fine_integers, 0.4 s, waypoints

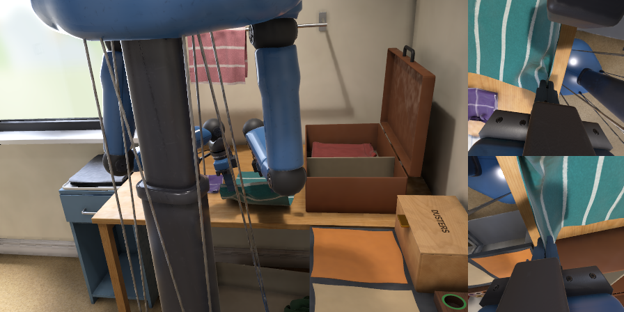R 304 -134 870, 9 -24 -97, 98 21 4, 6. L 273 14 870, 8 -18 -98, -98 -21 -5, 3. Base. Camera -895 -507 1516, 85 37 -38, 37 -93 -8
30435,-13388,86972,18387,22528,-1944,621,27254,1388,86987,23664,-19166,2714,313,0,0,0

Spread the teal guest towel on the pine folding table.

30132,-13434,86625,18444,22624,-1966,596,26926,1300,86664,23594,-19086,2626,0,1,-15,-1
